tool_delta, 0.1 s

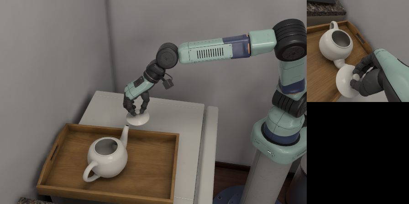R -56 792 877, 0 100 0, -97 0 -26, 12, tips 16 32 124, 20 59 126, 4 58 126, -13 52 122, -28 54 109. Camera 975, 0 65 76, 100 0 0

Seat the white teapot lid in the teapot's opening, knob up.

R534550494499500500488t501516495i500490497m501494498r500501500l500501500
